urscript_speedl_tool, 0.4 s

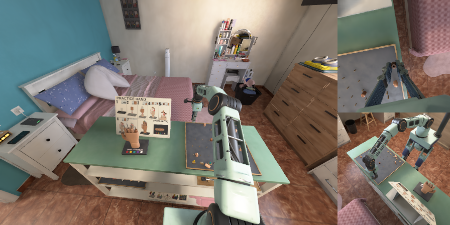R 204 657 691, 0 100 0, 1 0 100, 17. Base. Camera 1543, 0 65 76, 100 0 0

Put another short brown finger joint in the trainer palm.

speedl(in_tool([0.130, -0.081, -0.139, 0.00, 0.00, 0.00]), a=5)
rq_move(235)
set_base([0.000, 0.000, 0.000])
